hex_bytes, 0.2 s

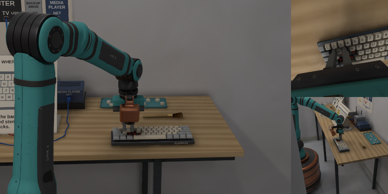R -53 687 1642, 0 100 0, 100 0 8, 17. Base. Camera 1486, 0 33 95, 100 -1 0

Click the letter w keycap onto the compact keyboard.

7FE801804800800800B5B800800800
